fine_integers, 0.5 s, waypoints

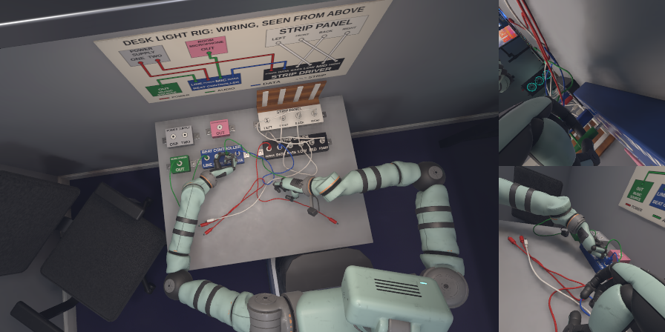R 420 124 90, -30 30 -91, 71 70 0, 11, tips 15 23 91, 15 56 92, 5 37 62. L 604 291 59, 95 -23 -21, 26 95 16, 0, tips 17 -29 90, 15 -46 92, 6 -38 52. Base. Camera 355 232 1150, 17 -1 -99, -15 -99 -2
42014,12448,8995,-10482,-25190,-2313,1088,1466,2280,9071,1452,5595,9201,542,3660,6242,60428,29128,5934,3474,17445,-524,11,1682,-2921,9041,1550,-4614,9191,568,-3769,5249,0,0,0

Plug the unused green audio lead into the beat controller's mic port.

42084,12509,8949,-10459,-25228,-2284,1127,1458,2290,9074,1450,5586,9203,543,3650,6184,60457,29326,5934,3112,17569,-1017,0,1939,-5483,7138,2200,-2217,6941,568,-3772,5244,19,-10,2
